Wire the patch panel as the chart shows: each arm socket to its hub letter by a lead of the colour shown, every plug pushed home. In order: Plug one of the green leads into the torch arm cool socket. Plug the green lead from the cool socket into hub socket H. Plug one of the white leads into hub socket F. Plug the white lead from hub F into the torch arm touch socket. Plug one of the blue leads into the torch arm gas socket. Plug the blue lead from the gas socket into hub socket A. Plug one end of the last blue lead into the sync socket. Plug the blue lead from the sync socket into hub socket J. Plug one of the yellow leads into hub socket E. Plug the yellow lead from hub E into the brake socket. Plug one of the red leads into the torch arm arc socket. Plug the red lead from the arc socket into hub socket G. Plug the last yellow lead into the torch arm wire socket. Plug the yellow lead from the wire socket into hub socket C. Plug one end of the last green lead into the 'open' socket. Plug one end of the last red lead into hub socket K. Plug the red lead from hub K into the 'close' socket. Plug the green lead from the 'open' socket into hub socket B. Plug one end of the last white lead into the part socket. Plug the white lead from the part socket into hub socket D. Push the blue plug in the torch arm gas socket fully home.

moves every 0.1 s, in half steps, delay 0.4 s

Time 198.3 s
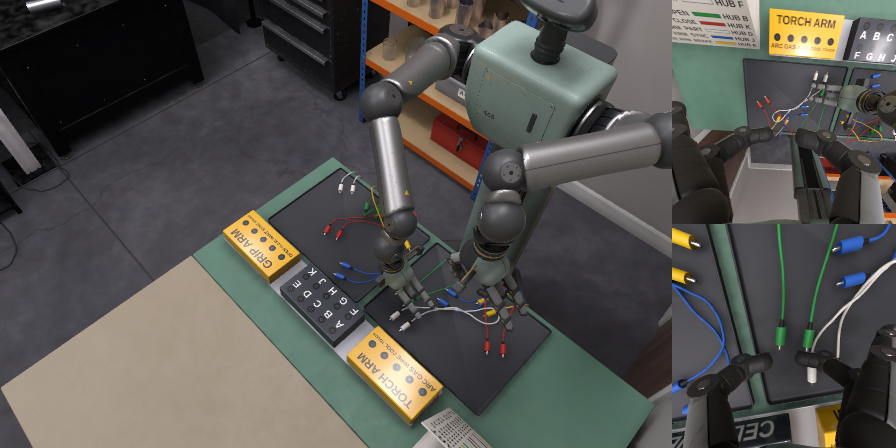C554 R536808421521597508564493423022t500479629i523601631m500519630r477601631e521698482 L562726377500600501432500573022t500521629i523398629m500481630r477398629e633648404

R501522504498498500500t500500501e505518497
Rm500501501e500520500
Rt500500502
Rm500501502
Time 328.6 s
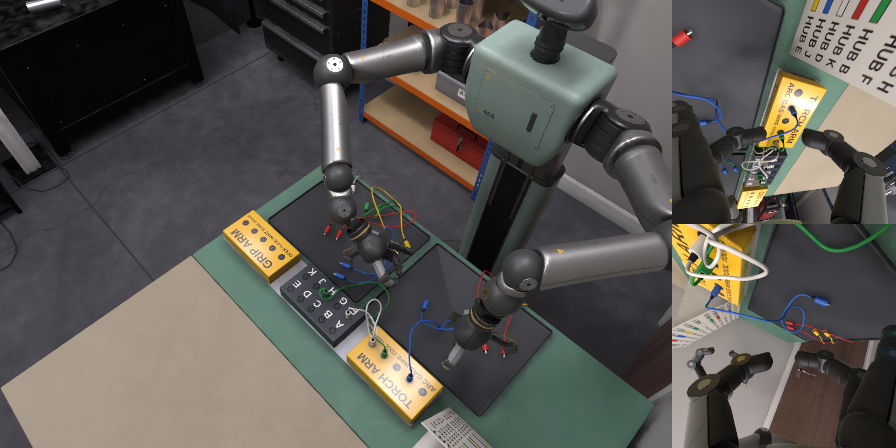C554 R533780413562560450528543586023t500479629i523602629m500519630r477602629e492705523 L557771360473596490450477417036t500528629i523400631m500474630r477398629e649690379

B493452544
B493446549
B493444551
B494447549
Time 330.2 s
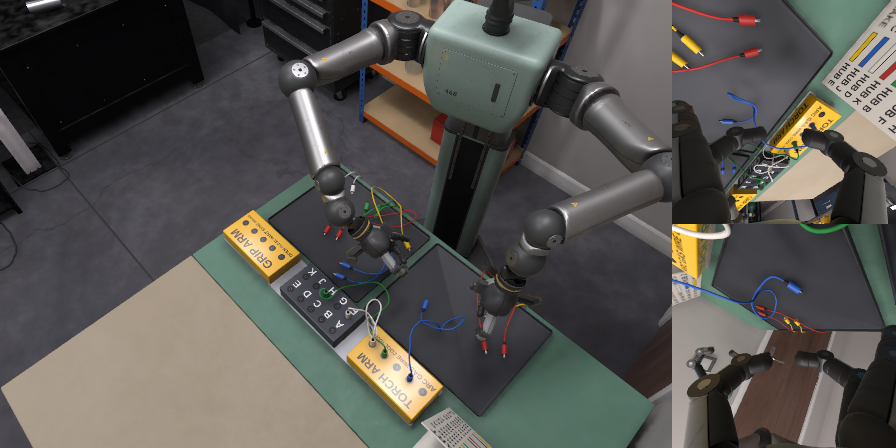C554 R538780423574560468504543590023t500479629i523602629m500519630r477602629e468704518 L575771378476596483474477406036t500528629i523400631m500474630r477398629e658690421

hold
R473478520 L489510520506482501500t500496500i500498498m500503500
R446460536 L479526538514462501500t500495500m500505500
R446462536 L469536552518448500500t500495500
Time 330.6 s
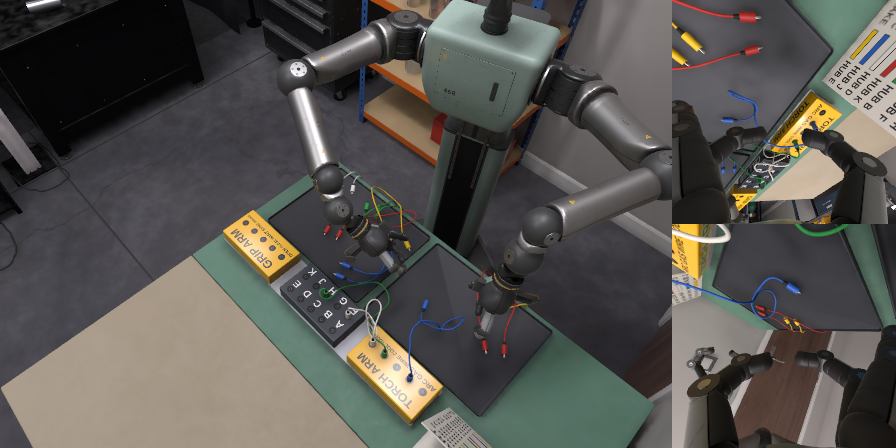C554 R537780423574560468504543590023t500479629i523602629m500519630r477602629e468704518 L574771378476596483474477406036t500528629i523400631m500474630r477398629e658690421

R463474526 L464542557520438501500i500497497m500504500
R482486514 L466548558520434501500t500497500
L466550558523432499500t500502500m500501500
R502498500 L466548558521432497500t500497498i500498498m500508497r500502502e439516496
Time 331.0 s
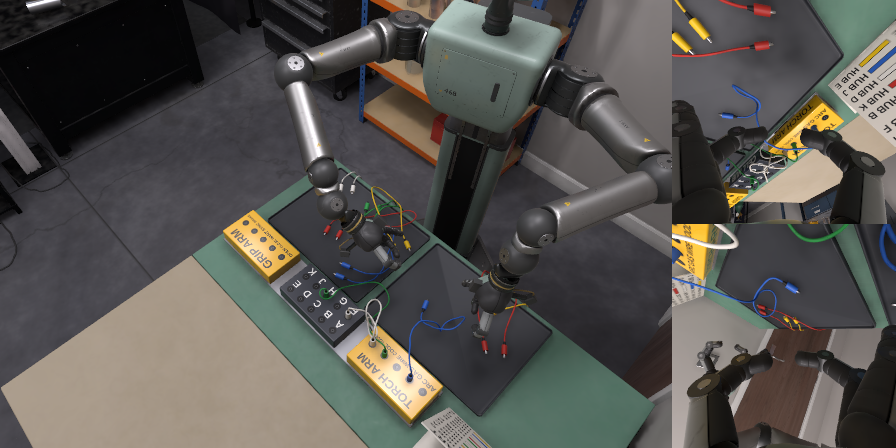C554 R530775427573560468504543590023t500479629i523602629m500519630r477602629e464701525 L572775383479597485493483402030t500525629i523401632m500477630r477398629e653693419

L465548560519432496500t500500499i500496497m500501500r500499500e436508499
L463546561517432496500t500498499m500503499r500499500e440518500
L465546560516434494500t500499501m500497502e436518503
L471540551514440493500e444518503
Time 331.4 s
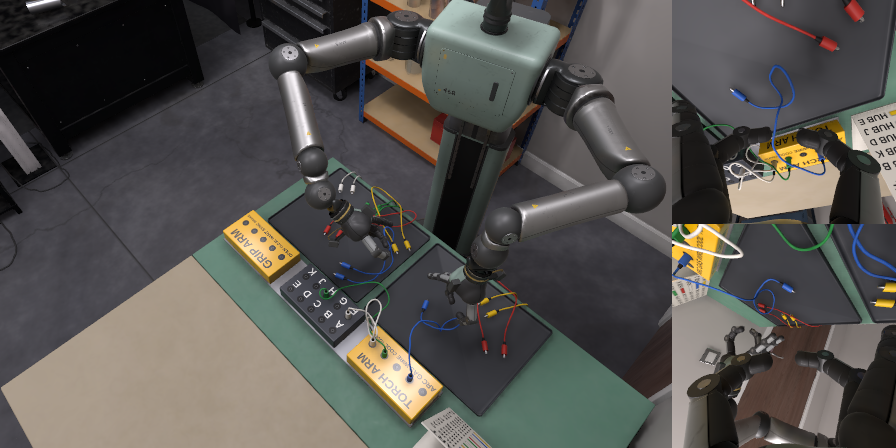C554 R526773430574560468504543590023t500479629i523602629m500519630r477602629e463700527 L564786396486599492541499409025t500523629i523401632m500480630r477398629e642699418

L478534542510450494500e453524505
L485530529507466498500m500499500
L491524519504482499500
L498510508502492500500
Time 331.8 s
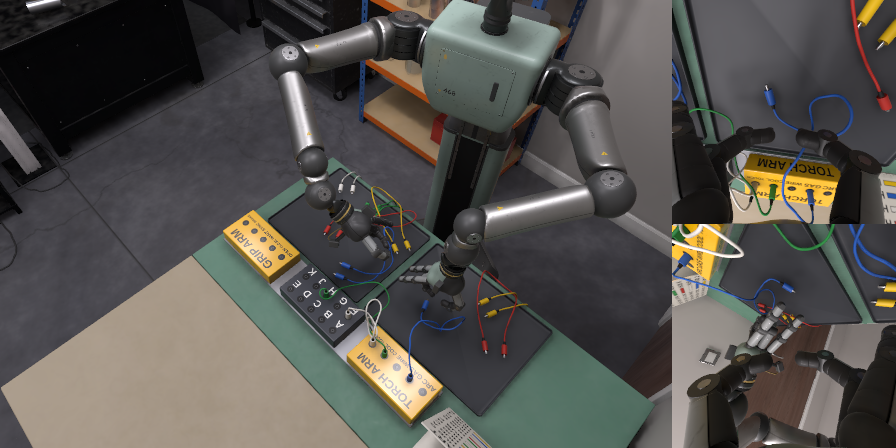C554 R526772430574560468504543590023t500479629i523602629m500519630r477602629e463699527 L556796409493600499580505441021t500521629i523398630m500482630r477398630e629702418

hold
L501498502498500500500
hold
L502498500500500500500
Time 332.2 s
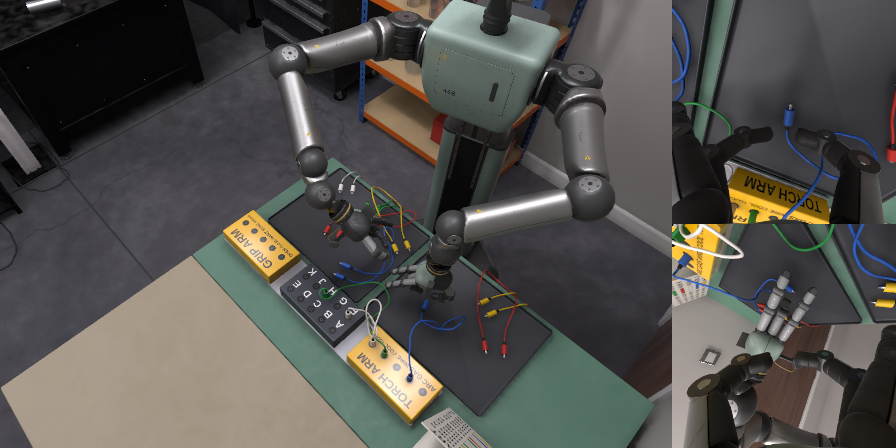C554 R526772429574560468504543590023t500479629i523602629m500519630r477602629e463700527 L553802414495600502592505460022t500521629i523397629m500481631r477398629e625706419

L502502500
L504516499500504500500
L507534498500508500500
L507546498500508500500
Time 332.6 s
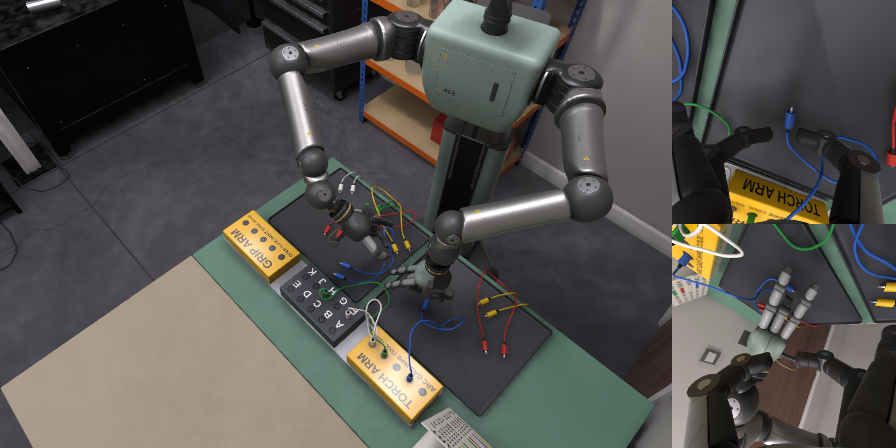C554 R526772430574560468504543590023t500479629i523602629m500519630r477602629e463700527 L553803414495600502592505461022t500521629i523397629m500481631r477398629e625706419

L506550499
L504540501
L501528502
L501512502
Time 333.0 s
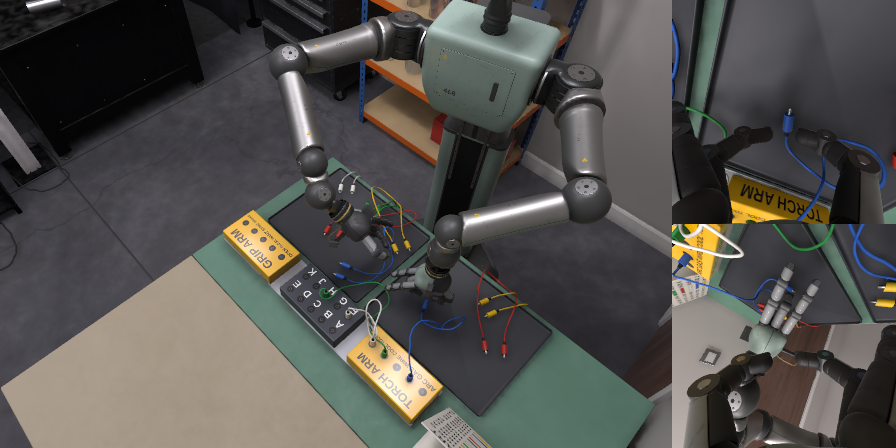C554 R526772430574560468504543590023t500479629i523602629m500519630r477602629e463700527 L553808413496600502591505458022t500521629i523397629m500481631r477398629e624710419

hold
hold
Lt500500501m500502500
Lt500497501m500505500
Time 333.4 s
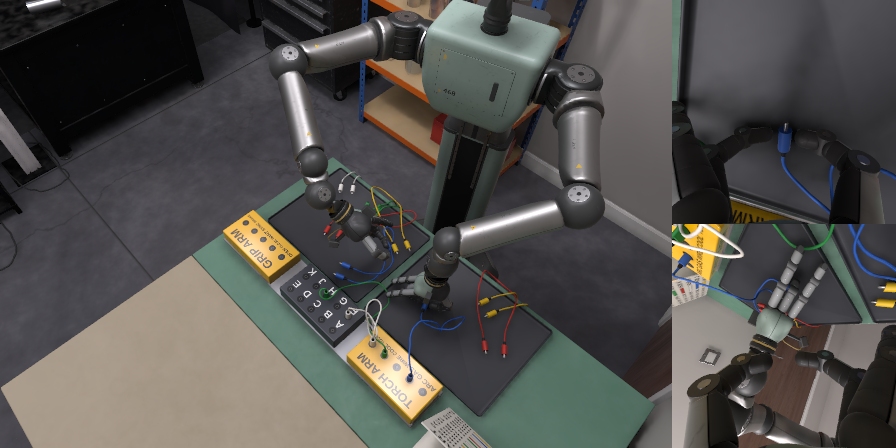C554 R526772430574560468504543590023t500479629i523602629m500519630r477602629e463699527 L554815413496600502590505457022t500520628i523397629m500481631r477397629e624713420

hold
Lm500505500
Lt500498502m500505501
Lt500498502
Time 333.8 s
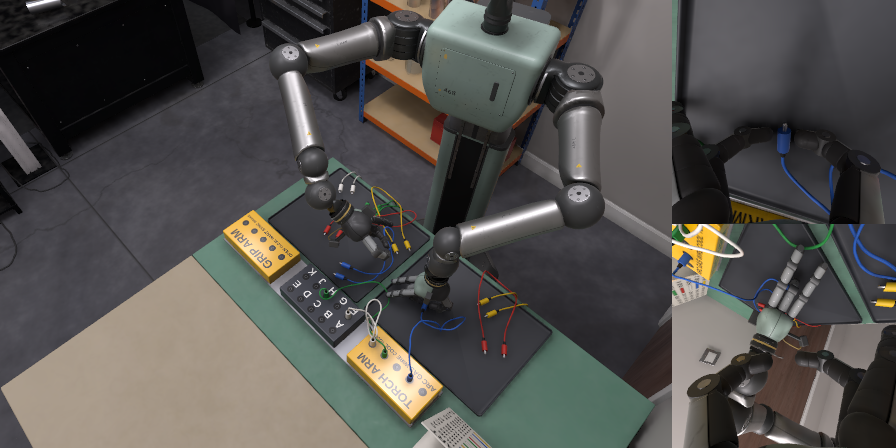C554 R526772430574560468504543590023t500479629i523602629m500519630r477602629e463700527 L554815413495600502590505457020t500520627i523397628m500482630r477397629e624713420

Lt500498501m500502500
Lt500495498i500503503m500511494r500502502
Lt500488494i500506505m500521486r500506505
Lt500483490m500527479
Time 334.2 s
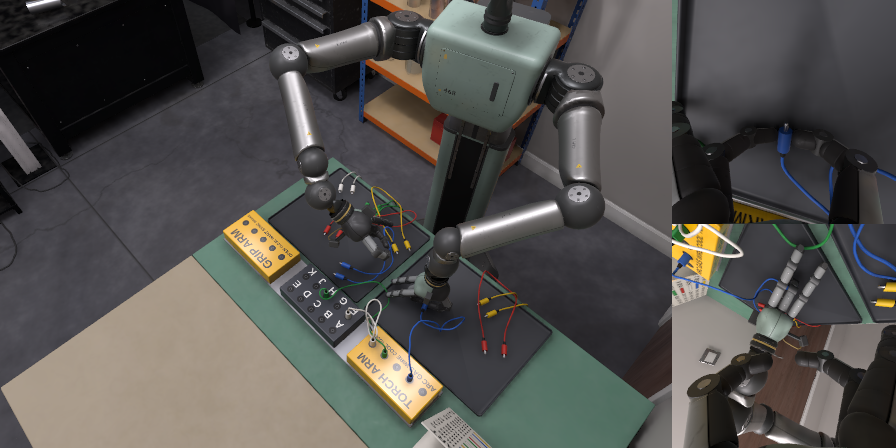C554 R526772430574560468504543590023t500479629i523602629m500519630r477602629e463700527 L554815413495600502590505457012t500517628i523397628m500488631r477397629e624713420

Li500506505m500526480r500506505
Li500506505m500526480r500506505
Lt500484491i500506505r500506505
Li500506505m500527480r500506505
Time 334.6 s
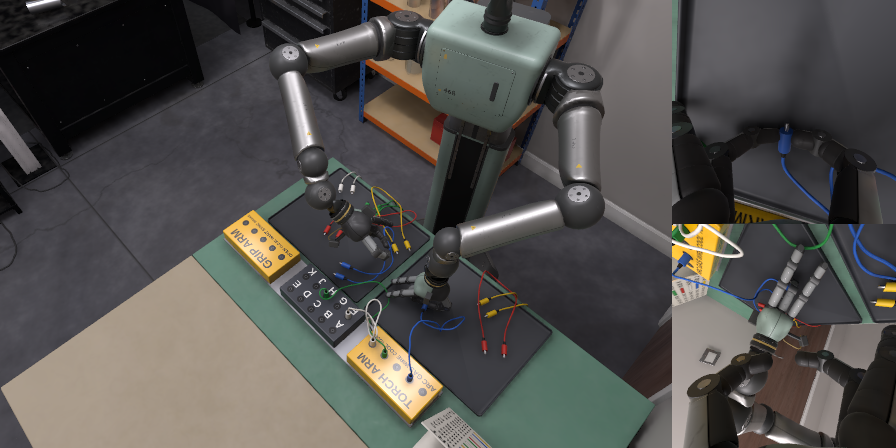C554 R526772430574560468504543590023t500479629i523602629m500519630r477602629e463700527 L553816413495600502590506457007t500515627i523398629m500490629r477400631e624713420

hold
Lt500483490i500506505r500508506
hold
Li500506505r500508506
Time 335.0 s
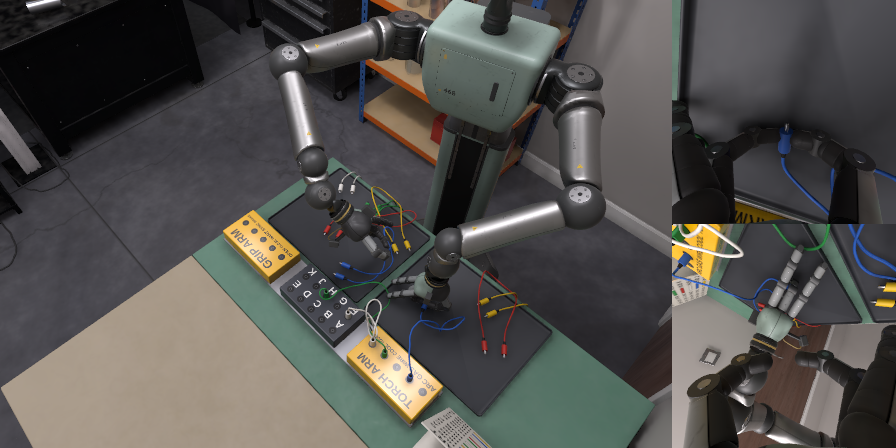C554 R526772430574560468504543590023t500479629i523602629m500519630r477602629e463700527 L553816413494600503590507457007t500515627i523399630m500490629r477402633e624714420

Li500506505
Rt500498500m500502500 L503504503
Rt500495500m500506500 L505500503i500507505m500528479
R502498500502502499500t500494500m500506500 L506492501
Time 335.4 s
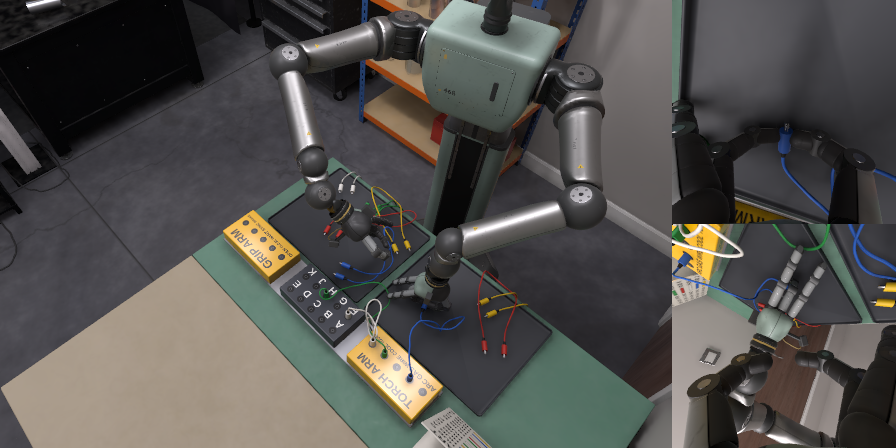C554 R526772430574560468504543590023t500479629i523602629m500519630r477602629e463700527 L553815413493600503590507457006t500514627i523403634m500490630r477403634e625714419

R505498497520514494500m500505500 L506480501
R506496493540530489500 L503468503
R507492487555542484500 L501452502i500503502m500528478
R508492485566550483500 L501444502498504500500e500462500
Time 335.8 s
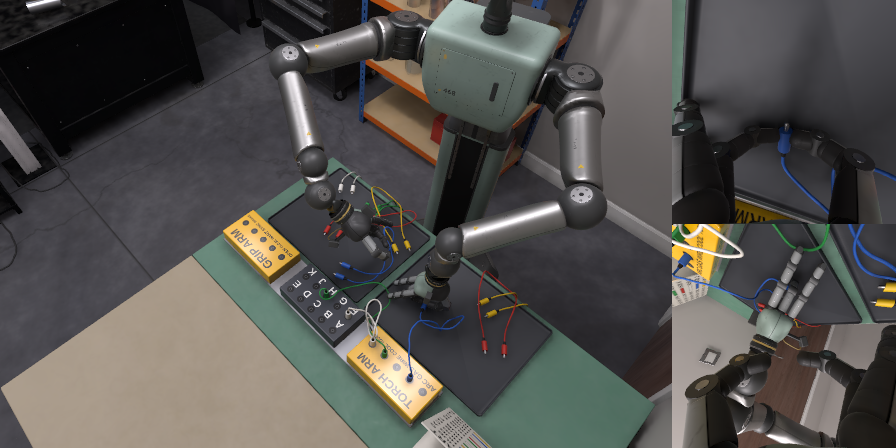C554 R526772429574559468505543590030t500475629i523602629m500523631r477602629e463700527 L553815413494600503590507457006t500514627i523407637m500490630r477406637e625713419

R508492483570556484500 L500448502494516509500
R510492484570558484500 L496460499488530518500
R510492484570558484500 L494472499477542525500
R509492481567558485500 L492478498470548532500
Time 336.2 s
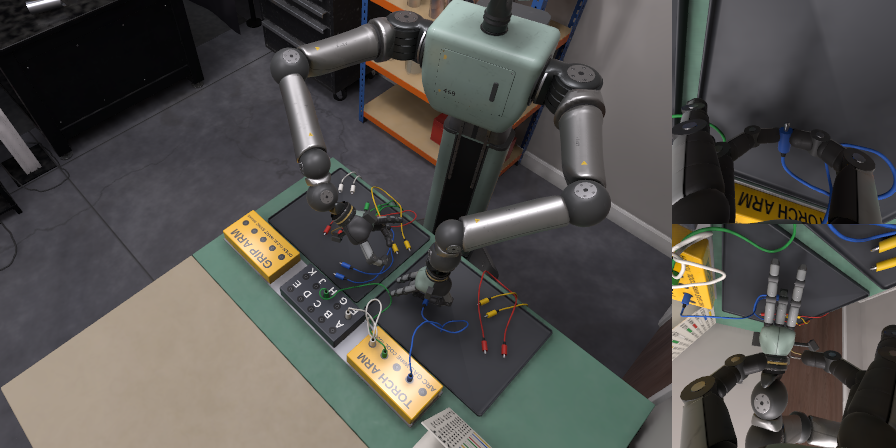C554 R527772427571564471535503594035t500473629i523602629m500526631r477602629e465701523 L554806413495600502590505456006t500514627i523412641m500490630r477411640e626707419

R509494481565560487500 L492480498465548533500
R508494483565562487500e529500464 L490480498462546532500
R506494485564564489500 L490482498456542529500
R504492482564564491500 L490482498452538528500
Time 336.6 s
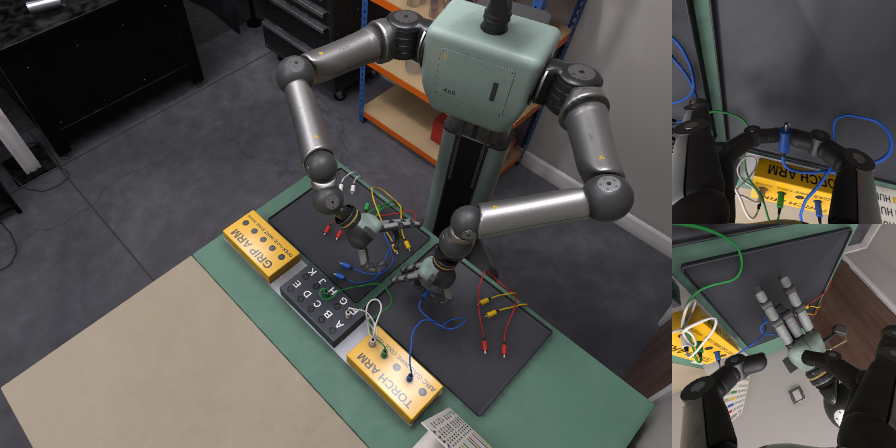C554 R528770423568569476567455558035t500473629i523602629m500526631r477602629e469702516 L551799413476597490571511430006t500514627i523413641m500490630r477411640e639704418

R506494483564566491500 L488480497449532525500e552520508
R508494483564568491500 L487480495446524520500
R506494485562568492500e541496456 L484476496441514513500
R504492484559568494500 L484476496441506506500
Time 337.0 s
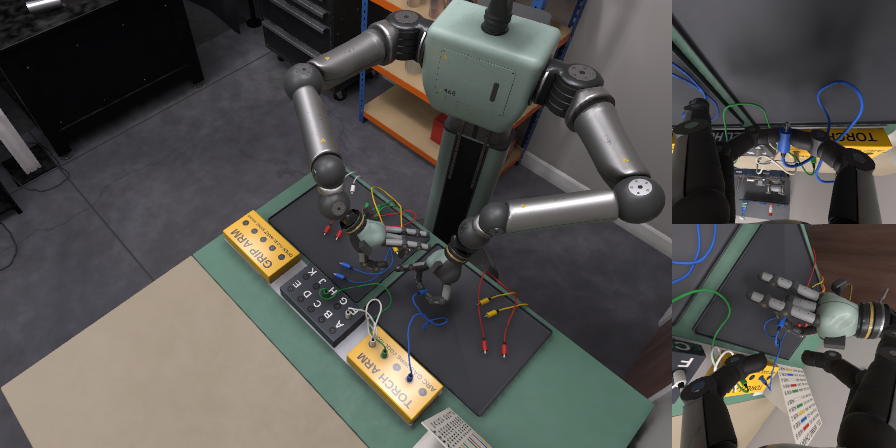C554 R529769418563575480575435494035t500473629i523602629m500526631r477602629e475703509 L548795411450582474543497410006t500514627i523413641m500490630r477411640e654707418

R505494487557568495500 L484476496444496495500
R505496487557570495500e551486461 L482478496448488485500e431522490
R504496484552566496500e550472465 L480478499460486480500e437546497
R503496486548562499500e549472468 L482482500473486477500e457586508
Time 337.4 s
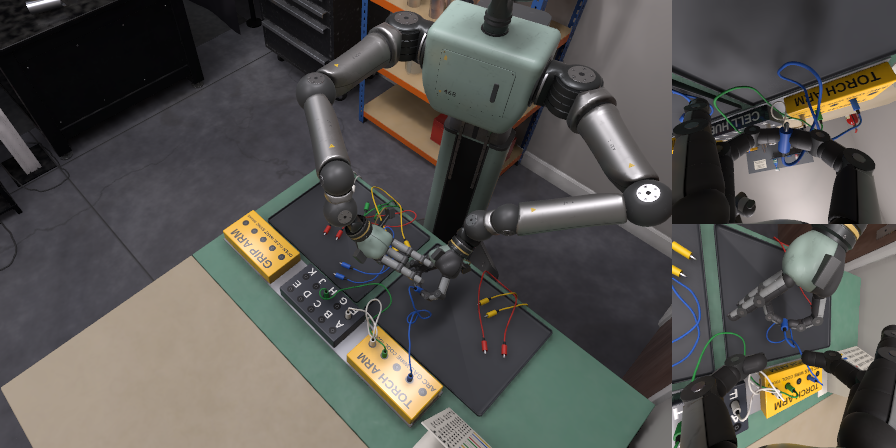C554 R530768414559579485551449431035t500473629i523602629m500526631r477602629e483703501 L545789409438560450533463413006t500514627i523413641m500490630r477411640e657711419

R513508489541554500500e548492470 L488488499484486482500e469602517
R527528490533544500500e546512470 L494496501491488486500e476594521
R532542493520528501500e537520476 L498500501496494491500
R527538498e518518486 L500500502
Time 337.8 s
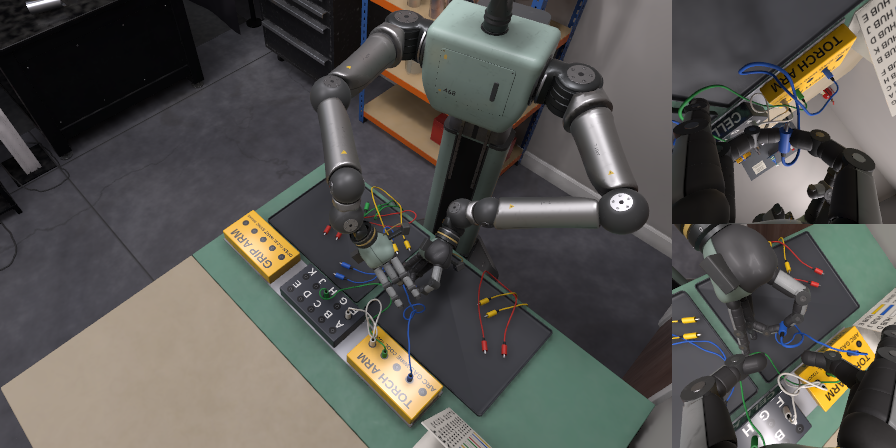C554 R531768410554583490506484402035t500473629i523602629m500526631r477602629e493698494 L541785407451549428532434432006t500514627i523413641m500490630r477411640e646721419

R514522501 L498498501498498500500
R505508503
hold
hold
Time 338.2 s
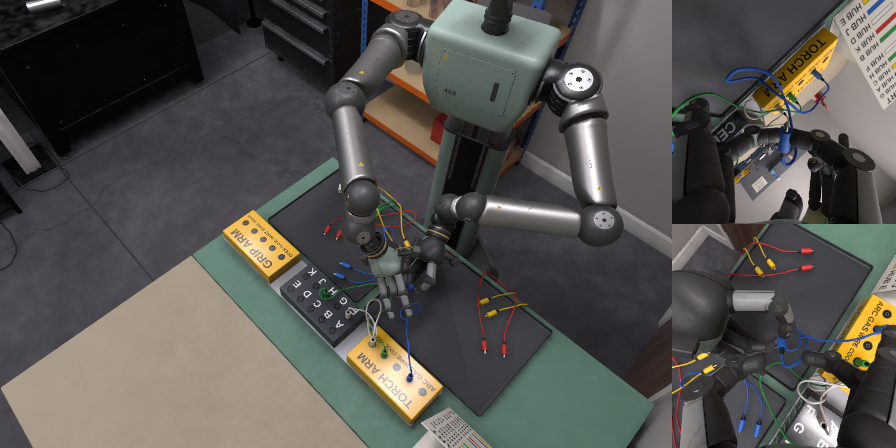C554 R537776408552585492484500401035t500473629i523602629m500526631r477602629e499701490 L541785406458550424531429436006t500514627i523413641m500490630r477411640e644735423

hold
hold
hold
R501498506 L497496503
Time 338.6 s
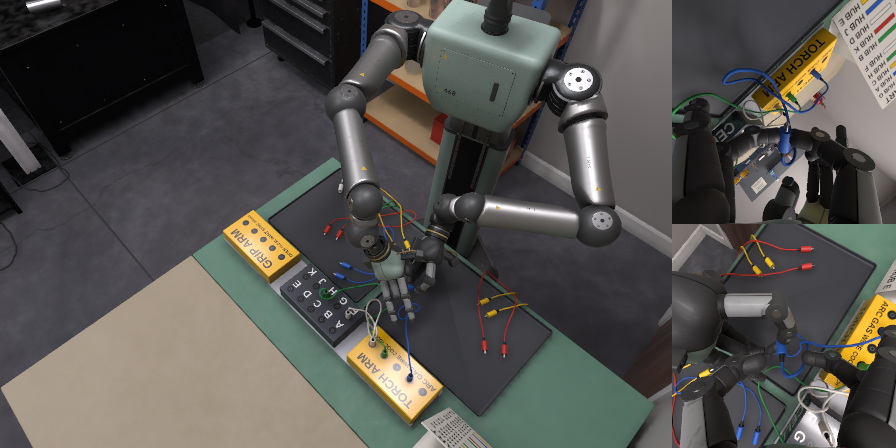C554 R538777408552585492484500401035t500473629i523602629m500526631r477602629e500702489 L541785406459549423531429437006t500514627i523413641m500490630r477411640e643735423

hold
R501498506 L499498504
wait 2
R501514504499500496500t500504500m500498500
R503528505500500492500t500506500m500495500
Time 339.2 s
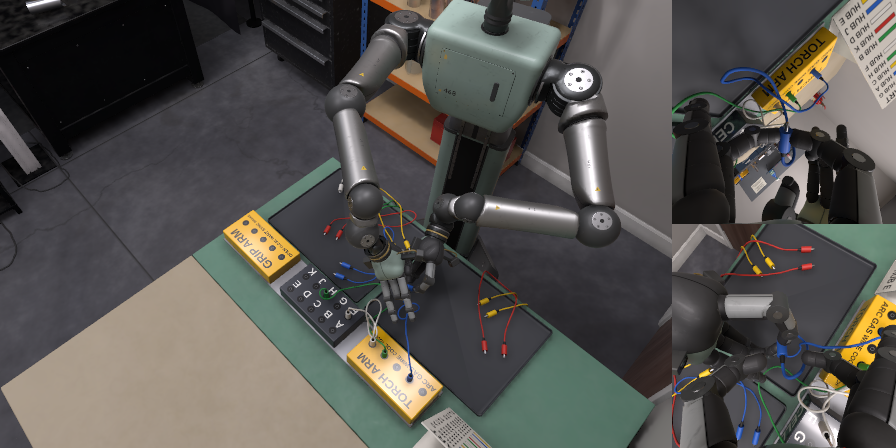C554 R538777408552585491484500401035t500473629i523602629m500526631r477602629e499702490 L540785406459549424531429437006t500514627i523413641m500490630r477411640e643736423

R505530505500500490500m500495500
R508522502498498491500m500495500
R510514502m500495500
R507508504t500502500m500495500
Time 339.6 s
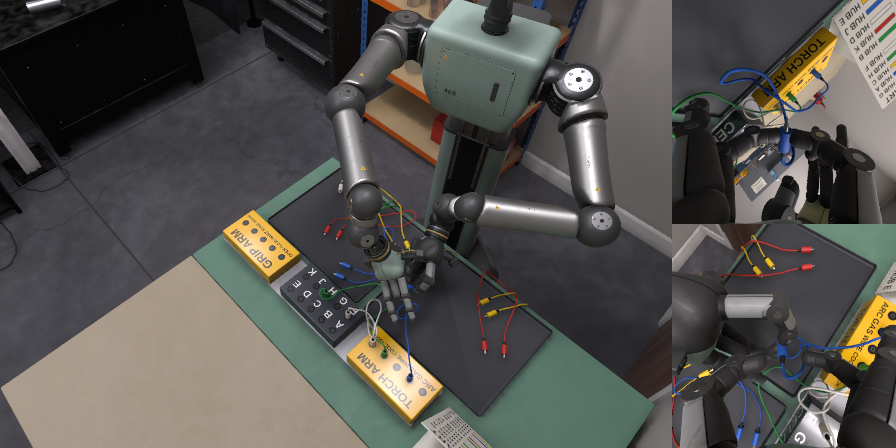C554 R538779408554584491484500401033t500474629i523602629m500525631r477602629e499705490 L540785407459549423531429437006t500514627i523413641m500490630r477411640e643736423

Rt500503500m500495500
Rt500503500m500495500
Rt500504500m500495500
Rt500504500m500495500
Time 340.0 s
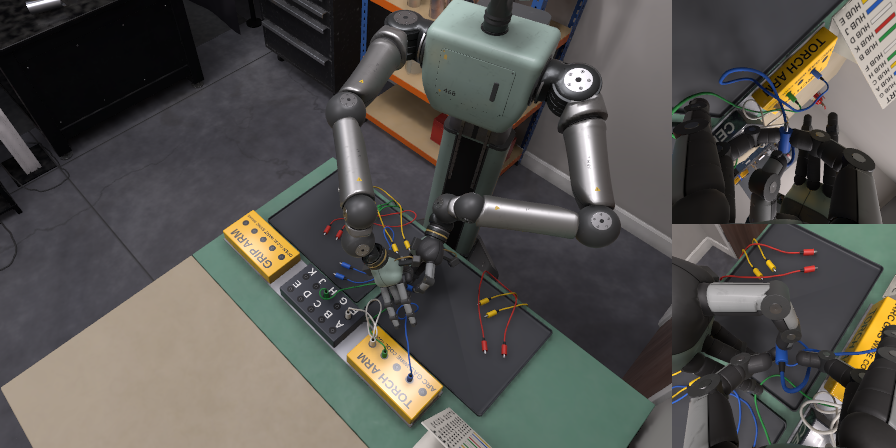C554 R540784408558581492485500401023t500478629i523602629m500519631r477602629e500708489 L540785406459549424531429437006t500514627i523413641m500490630r477411640e643736423

Rt500504500m500495500
Rt500499500m500495500
Rt500500499m500499499
Rt500507495i500497502m500488492r500498502
